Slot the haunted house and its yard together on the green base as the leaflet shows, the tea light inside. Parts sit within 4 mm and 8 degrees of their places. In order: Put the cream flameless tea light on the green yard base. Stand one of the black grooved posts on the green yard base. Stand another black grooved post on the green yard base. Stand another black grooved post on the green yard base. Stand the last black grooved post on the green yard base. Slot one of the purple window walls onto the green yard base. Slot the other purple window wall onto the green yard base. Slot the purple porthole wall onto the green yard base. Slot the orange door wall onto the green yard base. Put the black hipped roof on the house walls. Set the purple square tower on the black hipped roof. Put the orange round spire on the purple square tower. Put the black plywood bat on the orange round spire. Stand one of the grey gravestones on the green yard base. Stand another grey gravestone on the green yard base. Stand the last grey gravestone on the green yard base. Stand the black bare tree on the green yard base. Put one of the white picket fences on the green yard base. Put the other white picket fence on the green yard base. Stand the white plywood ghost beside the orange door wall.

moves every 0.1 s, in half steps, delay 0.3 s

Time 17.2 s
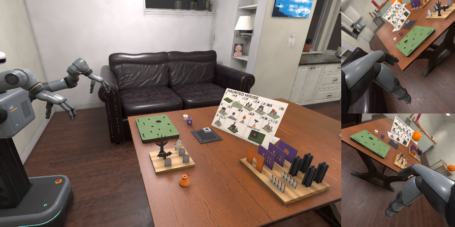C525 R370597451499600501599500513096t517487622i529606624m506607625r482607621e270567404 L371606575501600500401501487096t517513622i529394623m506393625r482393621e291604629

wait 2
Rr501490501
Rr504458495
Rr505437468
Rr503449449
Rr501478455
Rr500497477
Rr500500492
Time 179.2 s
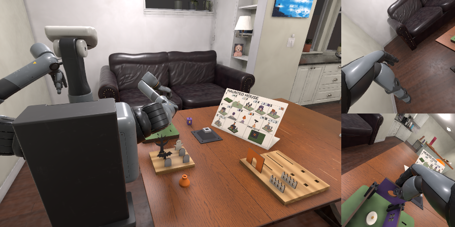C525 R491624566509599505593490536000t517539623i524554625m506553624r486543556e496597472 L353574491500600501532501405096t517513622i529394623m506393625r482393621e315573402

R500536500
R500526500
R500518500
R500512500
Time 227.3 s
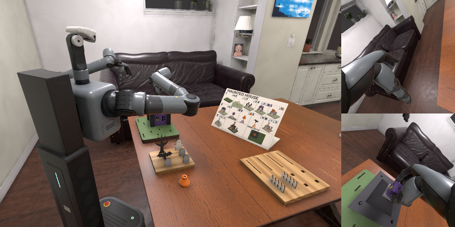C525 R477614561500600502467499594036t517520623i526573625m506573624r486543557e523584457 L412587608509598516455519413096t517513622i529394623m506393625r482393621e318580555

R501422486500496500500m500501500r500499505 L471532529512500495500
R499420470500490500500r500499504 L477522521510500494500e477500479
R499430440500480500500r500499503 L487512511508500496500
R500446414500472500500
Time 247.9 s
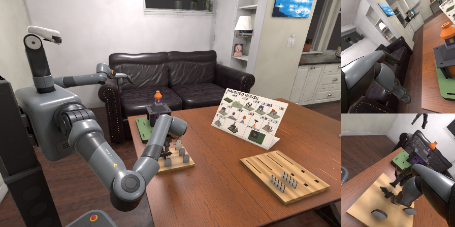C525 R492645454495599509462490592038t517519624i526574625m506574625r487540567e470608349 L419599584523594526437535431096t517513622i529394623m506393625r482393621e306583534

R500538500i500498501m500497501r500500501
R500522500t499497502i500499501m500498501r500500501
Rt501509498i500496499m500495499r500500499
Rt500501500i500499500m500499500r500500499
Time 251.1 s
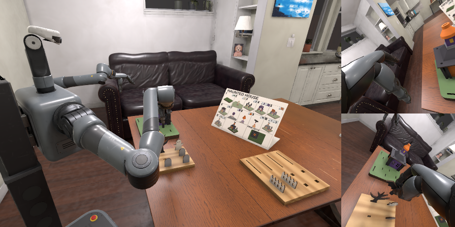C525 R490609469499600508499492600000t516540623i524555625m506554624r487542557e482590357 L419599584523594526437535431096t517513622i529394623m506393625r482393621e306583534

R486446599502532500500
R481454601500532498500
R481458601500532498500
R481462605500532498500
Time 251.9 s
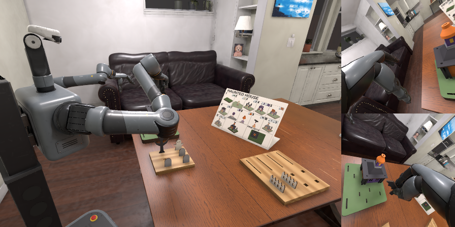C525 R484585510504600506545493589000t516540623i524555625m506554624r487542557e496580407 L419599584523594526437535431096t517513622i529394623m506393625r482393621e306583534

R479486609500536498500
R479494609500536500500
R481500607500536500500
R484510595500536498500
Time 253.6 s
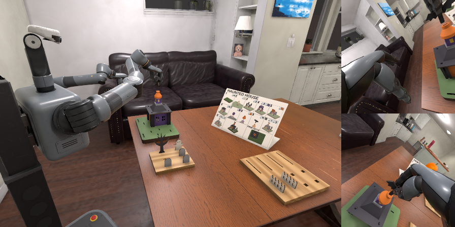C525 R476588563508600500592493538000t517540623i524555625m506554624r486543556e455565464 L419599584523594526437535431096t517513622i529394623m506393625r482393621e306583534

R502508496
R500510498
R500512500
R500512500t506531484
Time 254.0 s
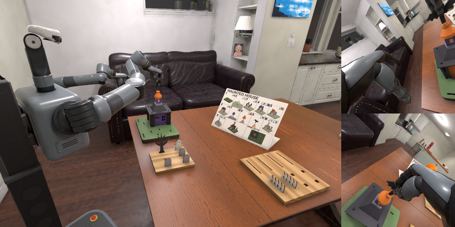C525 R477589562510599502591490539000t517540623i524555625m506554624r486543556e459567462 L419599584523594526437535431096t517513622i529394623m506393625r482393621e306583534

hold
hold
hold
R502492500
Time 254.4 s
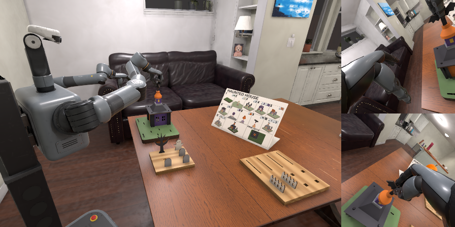C525 R477591562510599502591489540000t517540623i524555625m506554624r486543556e459568462 L419599584523594526437535431096t517513622i529394623m506393625r482393621e306583534

R502482500
R500482500
hold
hold
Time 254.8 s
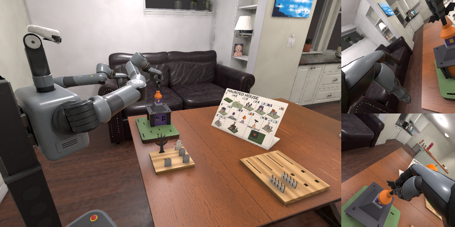C525 R477591562510599502591490540000t517540623i524555625m506554624r486543556e459568462 L419599584523594526437535431096t517513622i529394623m506393625r482393621e305583534

hold
hold
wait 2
R502500498
Re500492498
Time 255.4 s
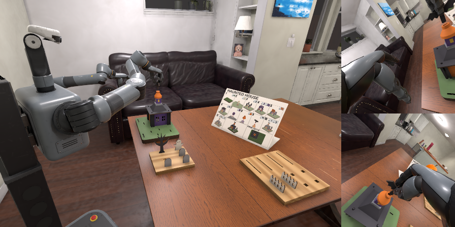C525 R477588562510599502591490540000t517540623i524555625m506554624r486543556e459567462 L419599584523594526437535431096t517513622i529394623m506393625r482393621e306583534

hold
hold
hold
R500502500
R500506500500498502500
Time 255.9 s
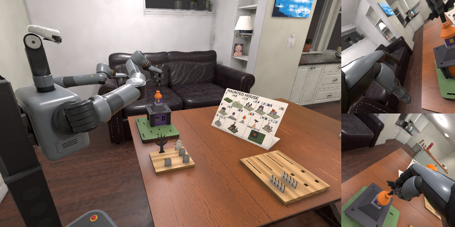C525 R477589562510599502591490540000t517540623i524555625m506554624r486543556e459566462 L419599584523594526437535431096t517513622i529394623m506393625r482393621e306583534

R500510500
R500512500
R498512500
R498512500
hold
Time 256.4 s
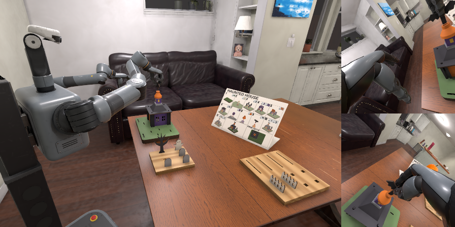C525 R477590562509600502591491540000t517540623i524555625m506554624r486543556e459567462 L419599584523594526437535431096t517513622i529394623m506393625r482393621e306583534

hold
hold
R502504500
R502506500500502500500
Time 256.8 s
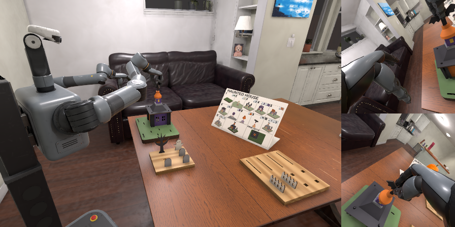C525 R477592562509600502591491541000t517540623i524555625m506554624r486543556e460568462 L419599584523594526437535431096t517513622i529394623m506393625r482393621e306583534

R500508500
R500508500500502500500
R500506500500502500500i498478489
hold
hold
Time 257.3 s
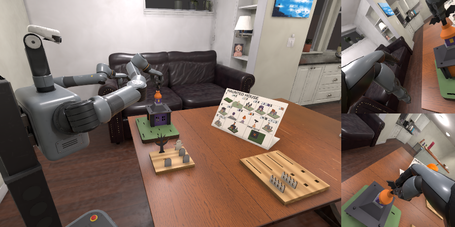C525 R477593562509600502591491540000t517540623i524555625m506554624r486543556e460569462 L419599584523594526437535431096t517513622i529394623m506393625r482393621e306583534

R500498500t504524489i499483492m500487493
R500496500t501508497i500494498m500496498
Rt500499500i500501500m500501500
Rt500499500i500502500
Rt500499500i500502500m500502500
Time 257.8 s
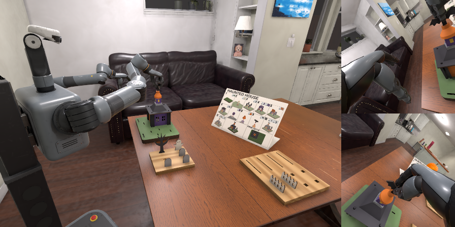C525 R477594562509600502592491539000t517539623i524555625m506554624r486543556e459569462 L419599584523594526437535431096t517513622i529394623m506393625r482393621e306583534

R500498500t500499500i500502500m500502500
R500488500t500495500i501506500m500506500r500499502
R500474498t500489500i501510500m500511500r500499505
R500456498500498500500i501509500r500499505
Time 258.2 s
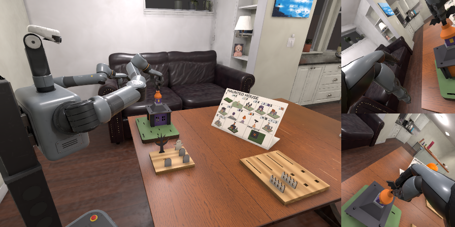C525 R477594562509600502592491539003t517537623i524557625m506556624r486543556e459569462 L419599584523594526437535431096t517513622i529394623m506393625r482393621e306583534

R502444494502494500500r500499505e506468492
R505446472504482502500r500499505
R510458446504470502500r500499504
R520476419504466504500r500499503
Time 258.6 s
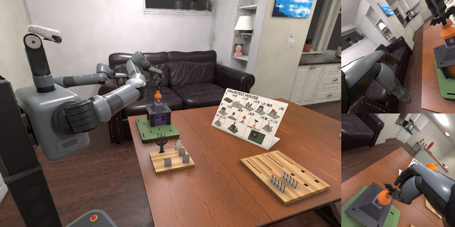C525 R477588562509600502591491539022t517528623i525566625m506566624r487542561e458566463 L419599584523594526437535431096t517513622i529394623m506393625r482393621e306583534

R522488401504466504500
R521498393504466504500
R517506395502468504500
R517512395502470504500e561534391
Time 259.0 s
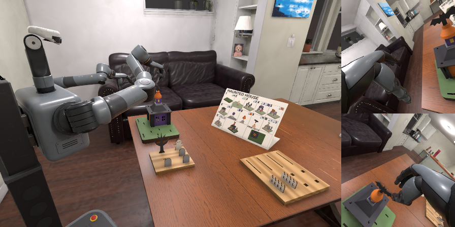C525 R479579552507600507583490555026t517525623i525568625m506568624r487540566e474566451 L419599584524594526437535431096t517513622i529394623m506393625r482393621e306583534

R517516395502470506500
R517520393500470506500
R517524395500472506500
R517528397502472506500
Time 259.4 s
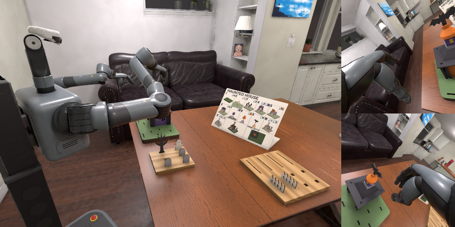C525 R483580530503599512568490573026t517525623i525568625m506568624r487540566e490575428 L419599584524594526437535431096t517513622i529394623m506393625r482393621e306583534

R519530397502472504500
R521534399500472504500
R521538399500472506500
R519542399500472506500
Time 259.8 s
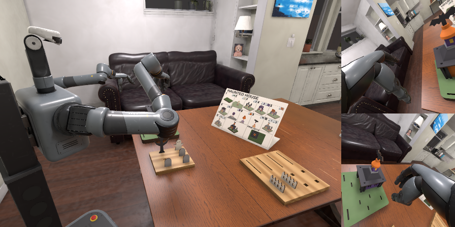C525 R486584507496599514551490585026t517525623i525568625m506568624r487540566e496582402 L419599584524594526437535431096t517513622i529394623m506393625r482393621e306583534

R516544401500472506500
R516546405500472506500e454526406
R518550407500472506500e451548426
R520558409498472506500e449564438
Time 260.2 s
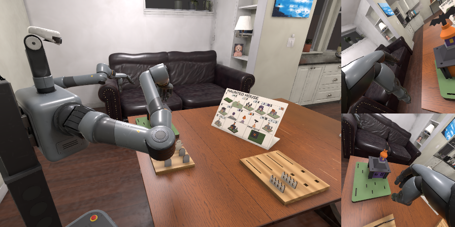C525 R490592486491599514533490594026t517525623i525568625m506568624r487540566e492585374 L419599584524594526437535431096t517513622i529394623m506393625r482393621e306583534

R520562411498472504500
R518568415498472504500
R516574421498472506500
R515582429498470506500
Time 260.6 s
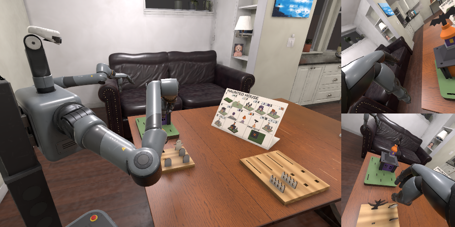C525 R493602466484598512513490599026t517525623i525568625m506568624r487540566e481595356 L419599584524594526437535431096t517513622i529394623m506393625r482393621e306583534

R513586437498470506500
R510586452498472506500
R508580466496474506500
R505572480496478504500
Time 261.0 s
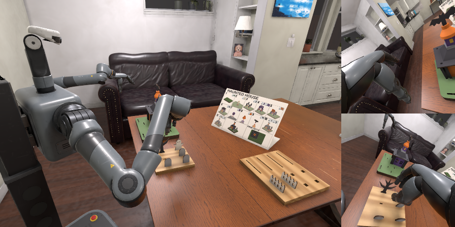C525 R496618449479597509493489599026t517525623i525568625m506568624r487540566e470607349 L419599584523594526437535431096t517513622i529394623m506393625r482393621e306583534

R502562490498484502500
R500548496500490500500
R500536498500496500500
R500520500
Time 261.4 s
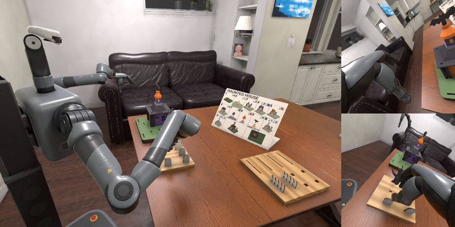C525 R497635441474596503474490596026t517525623i525568625m506568624r487540566e467611349 L419599584523594526437535431096t517513622i529394623m506393625r482393621e306583534

hold
hold
hold
R500508496t500504501i500495500m500496501
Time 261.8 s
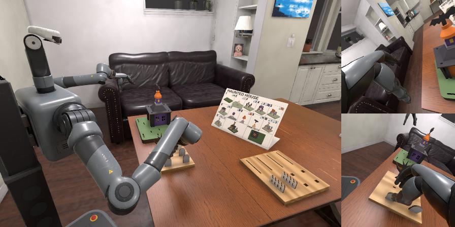C525 R497643440473596502470490595026t517525623i525568625m506568624r487540566e466613349 L419599584523594526437535431096t517513622i529394623m506393625r482393621e306583534

R500516494m500496501
R498526496t500502500i500499500m500499500
R500532498t501507498i500496499m500496498r500500499
R500534500t500501500i500499500m500499500r500500501
R500532500498500500500
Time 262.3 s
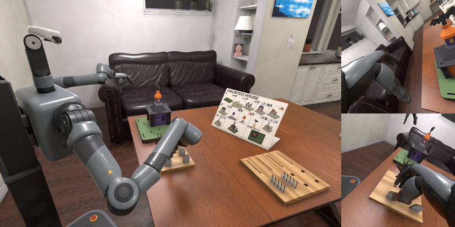C525 R497645440473596502470490595020t517528624i525565625m506565625r487540566e465614349 L419599584523594526437535431096t517513622i529394623m506393625r482393621e306583534

R500520500i500501500r500500501
R500506500
hold
hold
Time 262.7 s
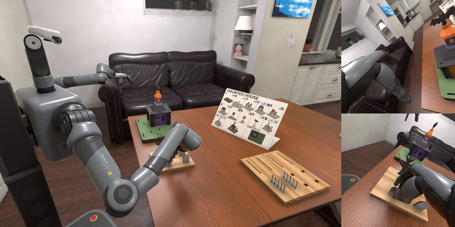C525 R497652439473596501470490595016t517530624i525563625m506563625r487540567e464616349 L419599584523594526437535431096t517513622i529394623m506393625r482393621e306583534

Rt500504499i500498500m500496499
Rt500506499i500496500m500494499
Rt500506500i500496500m500494500
Ri500495500m500495500
Rt500503500i500495500m500495500
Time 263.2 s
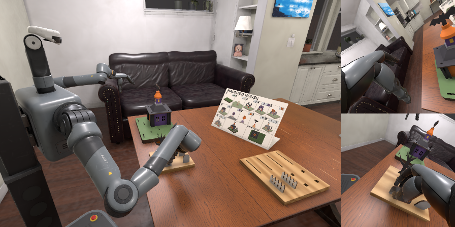C525 R497652439473596501470490595014t517531623i525562625m506561625r487540567e464616349 L419599584523594526437535431096t517513622i529394623m506393625r482393621e306583534

Rt500504500i500495500m500495500
Rt500503500i500495500m500499500
Rt500501499i500499499m500499499
Rt502514495i500494497m500493496r500500498
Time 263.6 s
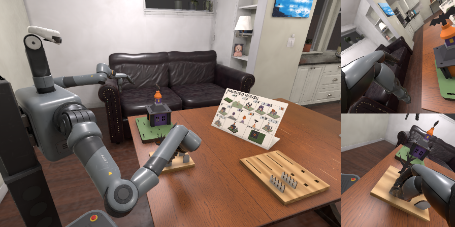C525 R497652439473596501470490595003t517536624i524557625m506555625r487540567e464616349 L419599584523594526437535431096t517513622i529394623m506393625r482393621e306583534

Rt503528487i499488494m500486492r500500497
Rt505535482i499483492m500482490r500500497
Rr500500497
Rr500500497
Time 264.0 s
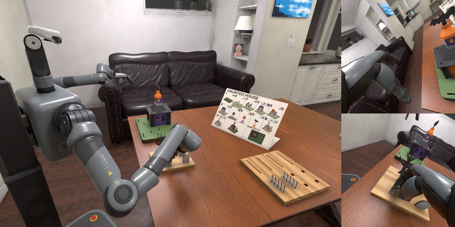C525 R497652439473596501470491595000t517538623i524555624m506554624r487540566e464616349 L419599584523594526437535431096t517513622i529394623m506393625r482393621e306583534

Rr500500497
Rr500500497
R500498500
R500486500t505532483r500501497
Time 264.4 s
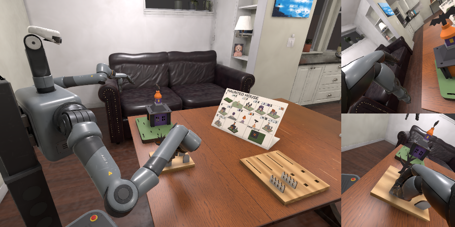C525 R497652439473596501470490595000t517539623i524555624m506554624r487540562e464616349 L419599584523594526437535431096t517513622i529394623m506393625r482393621e306583534

R500470500
R500450500
R500434500500502500500i499483492r500501499
R504428506500510500500
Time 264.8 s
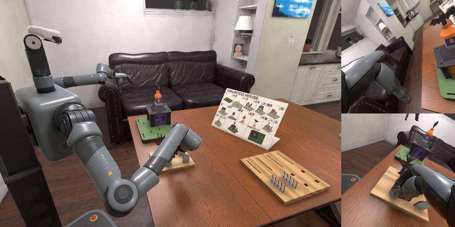C525 R497650439473596501470490595000t517539623i524555624m506554624r487541559e464615349 L419599584523594526437535431096t517513622i529394623m506393625r482393621e306583534

R505432514500520500500e510480494
R516446535500528500500e516482503
R526458555502534502500e525486517
R533468574502538502500
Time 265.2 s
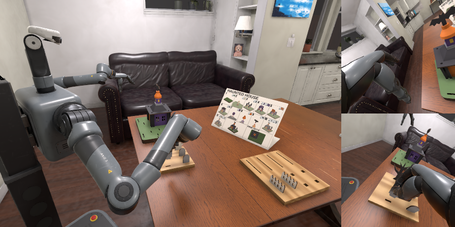C525 R497637441473596503475491596000t517539623i524555624m506554624r487542557e466612349 L419599584523594526437535431096t517513622i529394623m506393625r482393621e306583534

R536476586500538500500
R536482594500538498500
R534486598502538498500
R527490601502538498500
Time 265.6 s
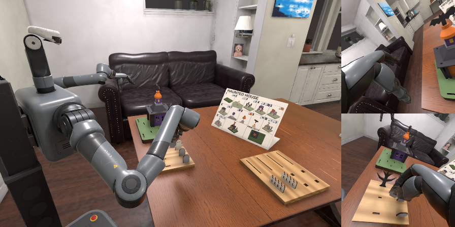C525 R503628453474596509500491600000t517539623i524555624m506554624r487542557e472609352 L419599584523594526437535431096t517513622i529394623m506393625r482393621e306583534

R519492605502538498500
R507496606502538498500
R495500604502538498500
R479504601502538498500
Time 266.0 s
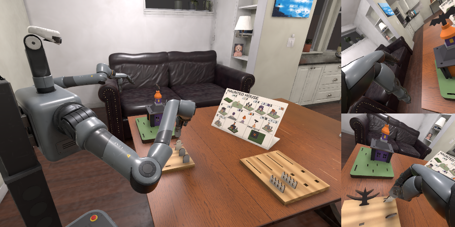C525 R510626475478596514527492596000t517539623i524555624m506554624r487542557e481606363 L419599584523594526437535431096t517513622i529394623m506393625r482393621e306583534

R466508599500538498500
R454510594500538498500
R444512590502538498500
R434518587502538498500
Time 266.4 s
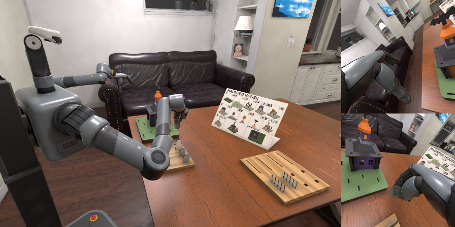C525 R509626497483597520553492585000t517539623i524555624m506554624r487542557e486608380 L419599584523594526437535431096t517513622i529394623m506393625r482393621e306583534

R428522581502538498500
R429524573502538498500
R429528565500538500500
R435536557500538500500
